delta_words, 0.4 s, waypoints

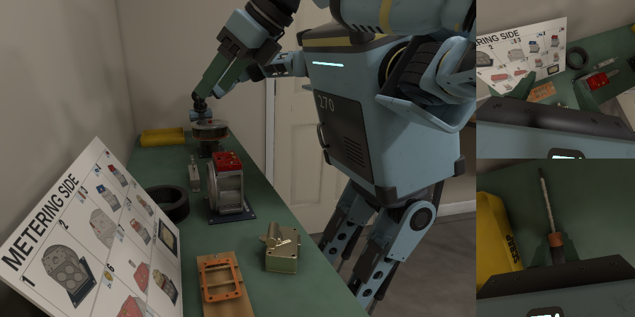R -201 407 1522, -6 97 25, 97 0 24, 26. L -38 59 507, -61 76 23, 36 0 93, 75. Base. Camera 1276, -1 35 94, 100 3 0

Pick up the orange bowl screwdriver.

R right 11 up 131 near 64 tipnear 3 tipright 1 close 15 L right 0 B500500500
